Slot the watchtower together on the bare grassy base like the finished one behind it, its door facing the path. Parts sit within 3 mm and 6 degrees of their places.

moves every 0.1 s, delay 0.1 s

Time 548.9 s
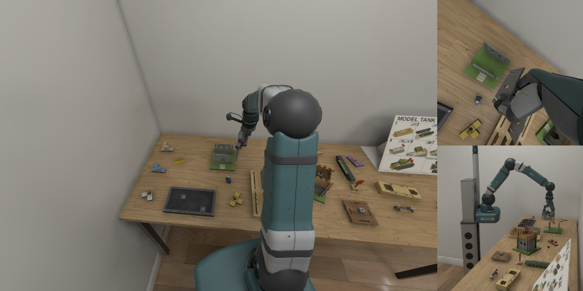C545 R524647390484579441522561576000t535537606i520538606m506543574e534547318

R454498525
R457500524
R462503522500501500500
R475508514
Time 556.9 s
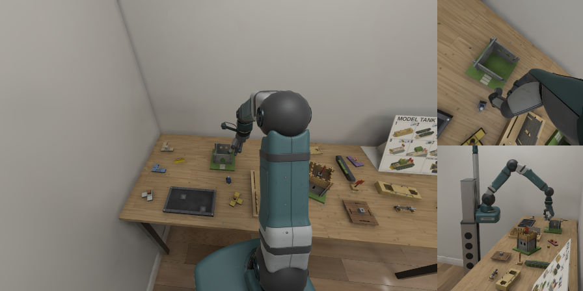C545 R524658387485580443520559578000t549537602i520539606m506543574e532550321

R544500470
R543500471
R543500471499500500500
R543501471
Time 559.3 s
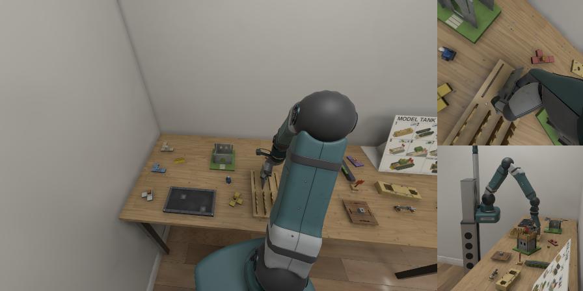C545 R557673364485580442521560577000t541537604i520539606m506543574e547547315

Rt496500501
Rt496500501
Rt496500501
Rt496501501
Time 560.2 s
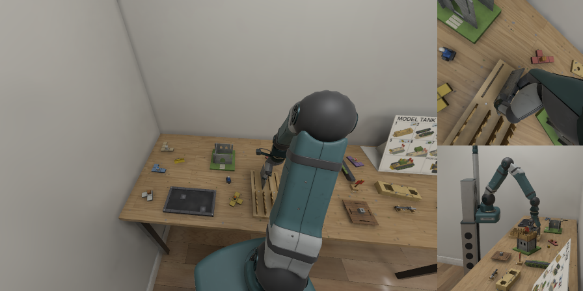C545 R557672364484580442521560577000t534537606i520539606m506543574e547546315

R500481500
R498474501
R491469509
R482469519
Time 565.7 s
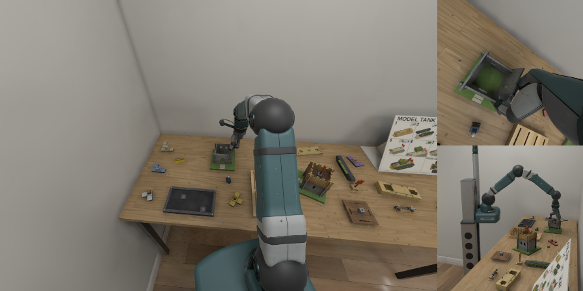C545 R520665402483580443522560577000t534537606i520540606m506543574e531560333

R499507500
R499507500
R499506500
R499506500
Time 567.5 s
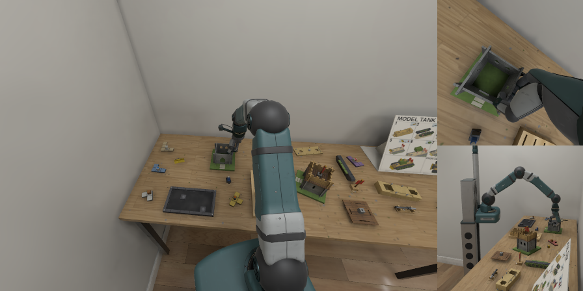C545 R519672402483580443522560577000t538537605i520540606m506543574e530563336

Rt504500499i500501501
Rt504500498
Rt504500498
Rt504500498
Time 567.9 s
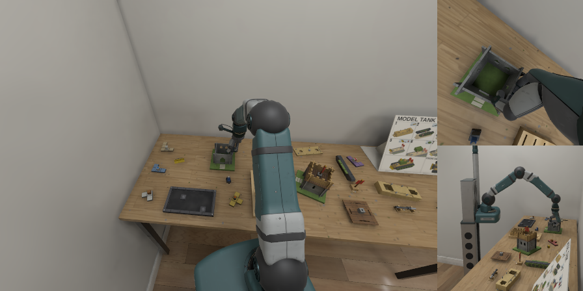C545 R519672402483580443522560577000t542538603i520540606m506543574e530563336

Rt504500499
Rt504500499
hold
hold
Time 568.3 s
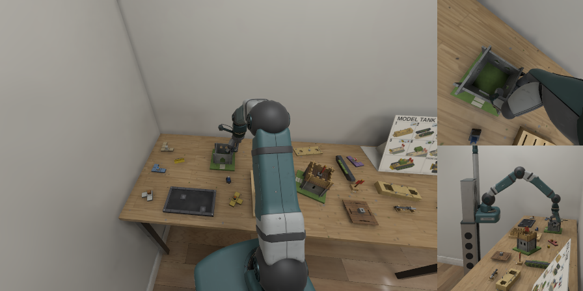C545 R519672402483580443522560577000t547538602i520541606m506543574e530563336

R501494500
R502486499
R502475499i500501500
R505467497500498500500
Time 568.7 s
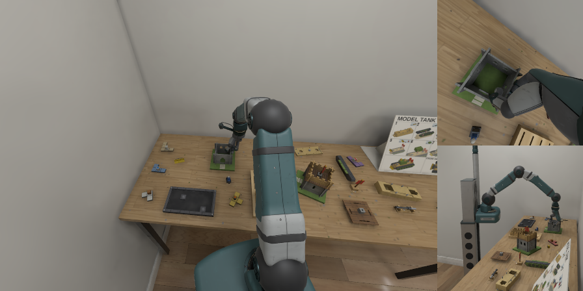C545 R519668402483580443522560577000t548538601i520541607m506543574e530562334

R518469491500493500500
R532477484500488500500
R541484481500484500500
R544488479499482500500
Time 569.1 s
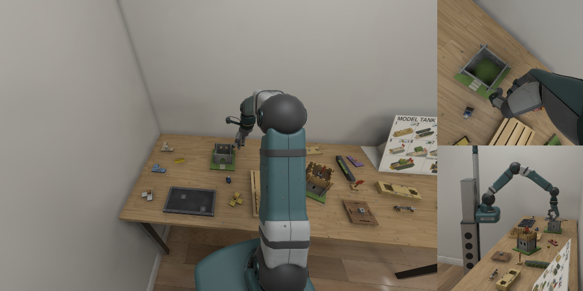C545 R529656397491581442512559580000t548538601i520542607m506543574e534555328

R545490478499482500500
R545490477500482500500
R546490477500482500500
R545490478499482500500
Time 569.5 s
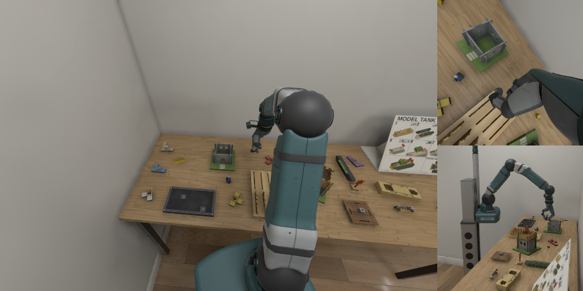C545 R550652387508581441490559580000t548538601i520542607m506543574e541549320

R545490478499482500500
R545490477499482500500
R545490476500482500500
R545489477500482500500
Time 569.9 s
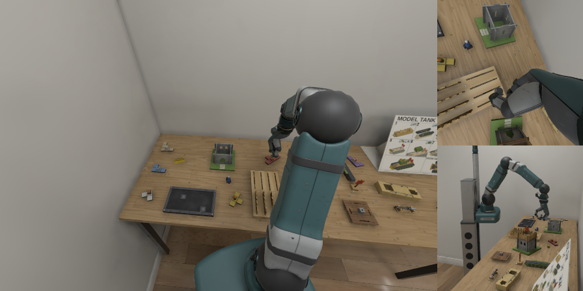C545 R571647377524580445469560574000t548538601i520542607m506543574e547545313

R545490477499482500500
R546490477499482500500
R546490477500482500500
R545491477500482500500
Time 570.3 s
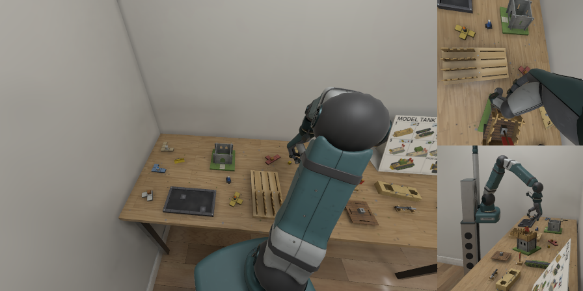C545 R591643367538580453450560563000t548538601i520542607m506543574e552543306

R546494477500481500500
R547497477500481500500
R547499476500482500500
R546500476500482500500
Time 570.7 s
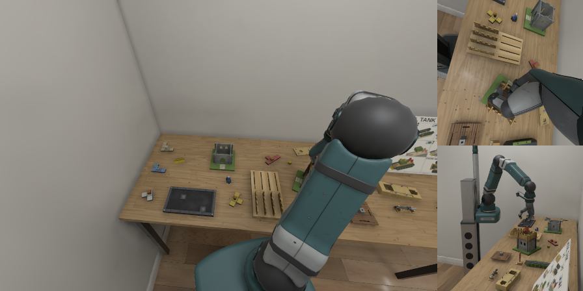C545 R612640357549580466435560546000t548538601i520542607m506543574e558542302

R546501476500482500500
R547501476500482500500
R547503476500482500500
R546507477500482500500
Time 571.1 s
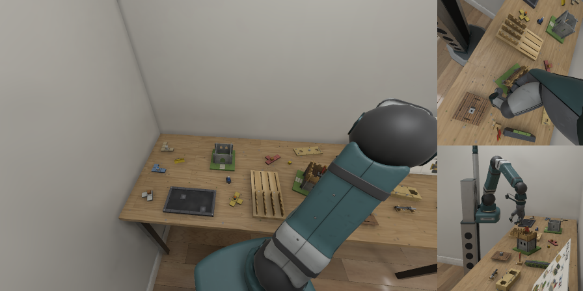C545 R633641347557580480425560526000t548538601i520542607m506543574e565544299

R541519479500484500500
R536531482500486500500
R529541487500489500500
R522547490500492500500
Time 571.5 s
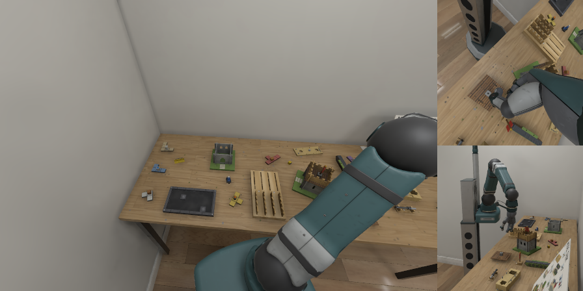C545 R651651338559580493420560508000t548538601i520542607m506543574e576549299

R515548493500494499500
R509544496501496499500
R504533499
R501521500
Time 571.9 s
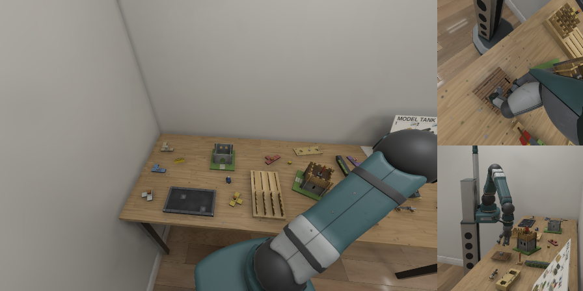C545 R657670336560580498420560502000t548538601i520542607m506543574e586558302

R500510500500500500500
hold
R500500500
hold
Rt503498506i499494499
Rt506506504
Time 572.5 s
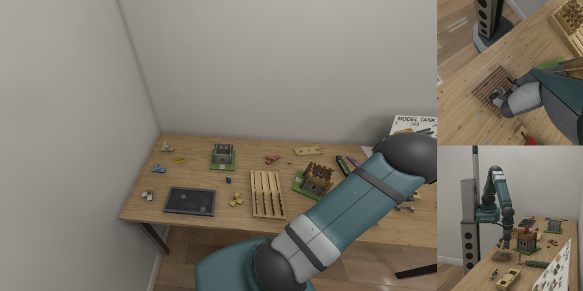C545 R657674335560580498420560502000t548538601i520542607m506543574e589561303

Rt506506504
Rt505506504i500498502
Rt503508502i500500503
Rt502510501i500501503
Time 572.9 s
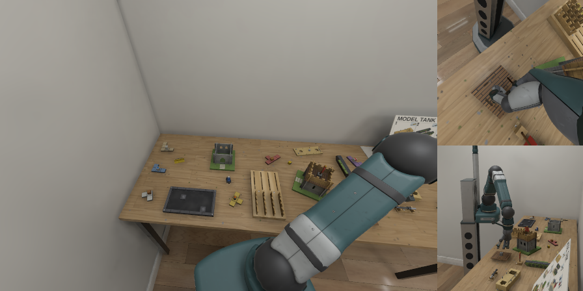C545 R657674335560580498420560502000t555542607i520536606m506543574e589561303

Rt500512499i500502504
Rt500510499
Rt500506500i500502504
Ri500503504
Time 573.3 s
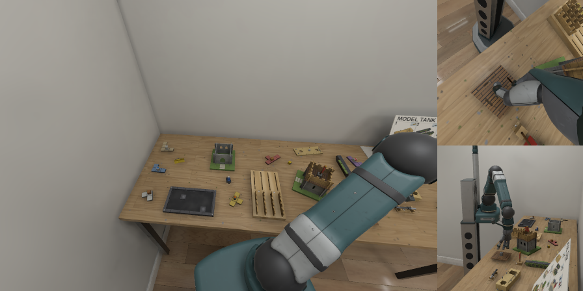C545 R657674335560580498420560502000t556554608i520538611m506543574e589561303

Rt500500501
Rt500499501i500502502
hold
R499501501t500499501
R499505502t500499500
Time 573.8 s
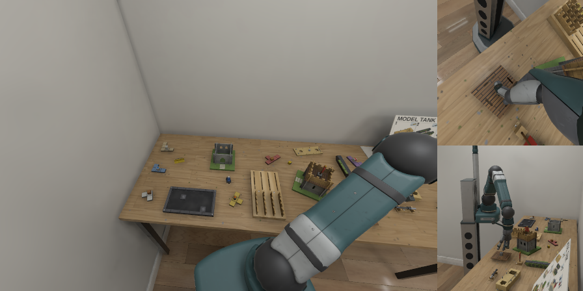C545 R657674335560580498420560502000t557556609i520541616m506543574e589561303

R499510503t500499500
R499513503t500499500
R499514502500499500500
R500511500
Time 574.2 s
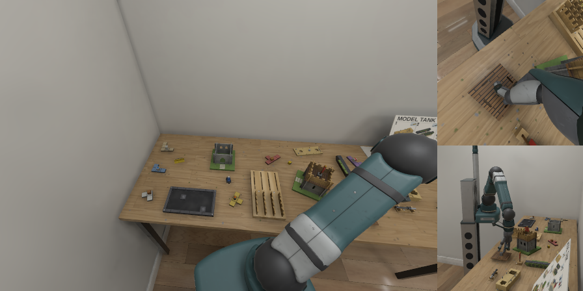C545 R656678337560580498420560502000t557555609i520541616m506543574e590563305

R500508499
hold
hold
R500500500
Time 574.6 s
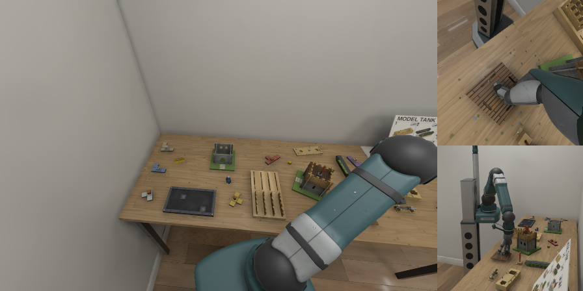C545 R656682337560580499420560501000t557554609i520541616m506543574e591565305

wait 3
Rt495500502
hold
Rt495499502
Rt495498502
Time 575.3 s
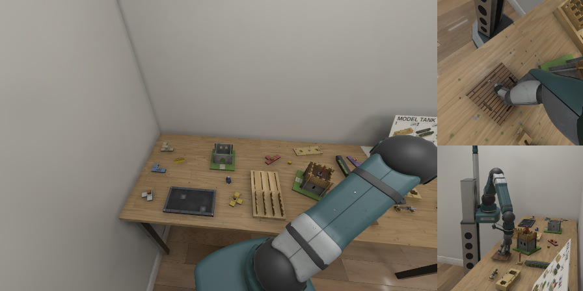C545 R656682337560580499420560501000t554554611i520541616m506543574e591565305

Rt495497502
Rt495498502
Rt495500502
Rt495502501
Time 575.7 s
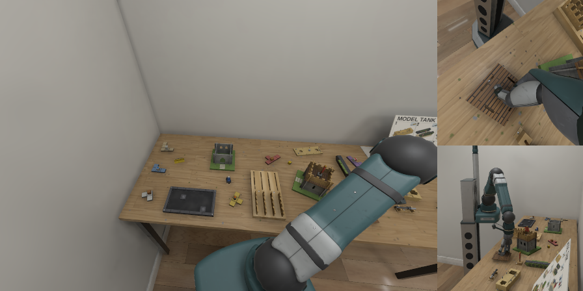C545 R656682337560580499420560501000t552551612i520541616m506543574e591565305

hold
hold
R500495500
R500489500
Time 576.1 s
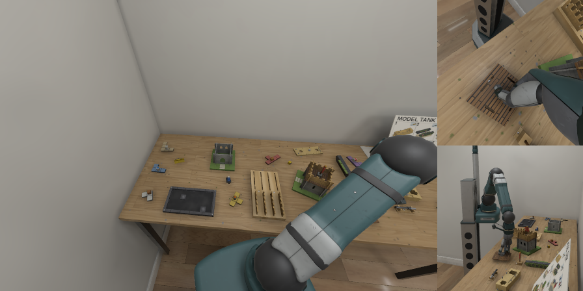C545 R656682337560580499420560501000t552551612i520541616m506543574e591565305

R500482499
R500474500
R500465500
R499458500
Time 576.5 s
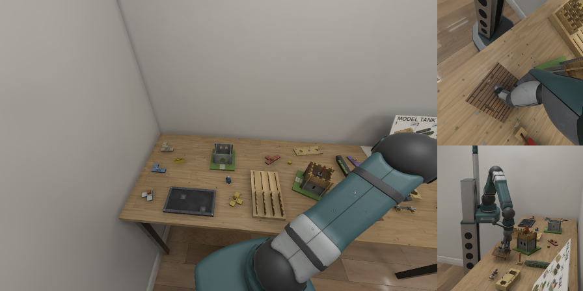C545 R656674336560580499420560501000t551552612i520543617m506543574e588561304

R498455501
R494455503500501500500
R486456508
R477458512500501500500
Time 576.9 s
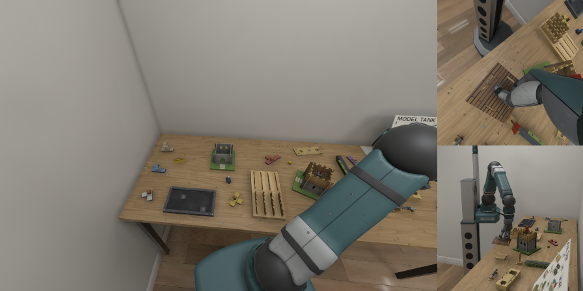C545 R655655337560580499420560502000t551552612i520543617m506543574e581553300

R469464516500501500500
R464472519500502500500
R460485522
R456495524500501500500
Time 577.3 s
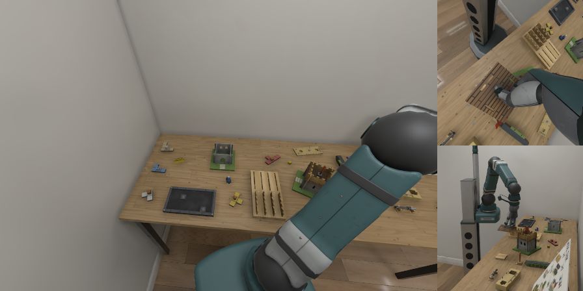C545 R642639344561580498421561504000t551552612i520543617m506543574e569545297

R453499525500502500500
R453500525500502500500
R454500525501502500500
R454500525
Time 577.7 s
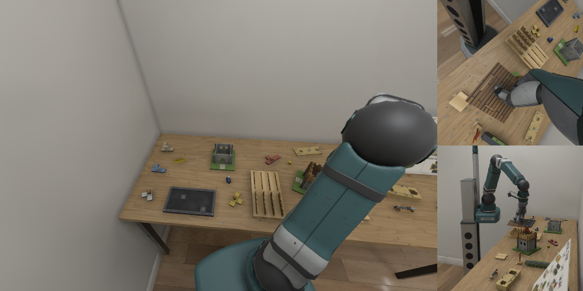C545 R622637354561579497421561506000t551552612i520543617m506543574e559541298

R453501525500502500500
R453501525500502500500
R453501525501502500500
R453502525
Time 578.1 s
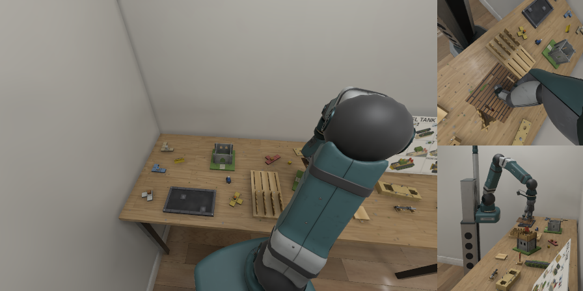C545 R601637365561579496421561509000t551552612i520543617m506543574e552540300

R454504525501501500500
R454506526500502500500
R453508526500502500500
R454510525501501500500
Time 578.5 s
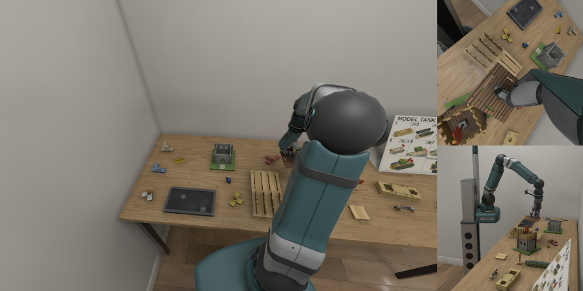C545 R581639376560580495421561511000t551552612i520543617m506543574e546541304

R454511525501501500500
R454510525501502500500
R454510526501502500500
R454510525501502500500
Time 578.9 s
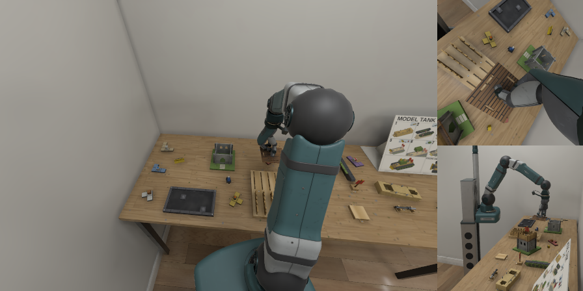C545 R560643387560580494421560514000t551552612i520543617m506543574e541544311

R454510525
R454510525501501501500
R454511526501502501500
R454510525
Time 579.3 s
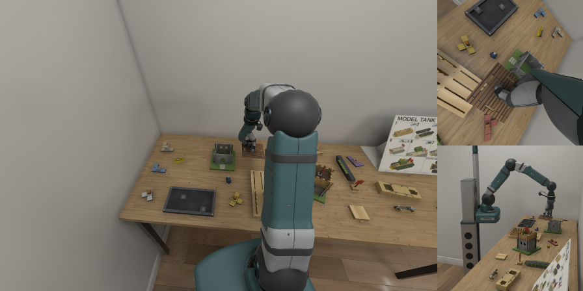C545 R540647398559580493421560516000t551552612i520543617m506543574e534549321

R454510525501501501500
R454510525501502501500
R457512523501502501500
R463514520
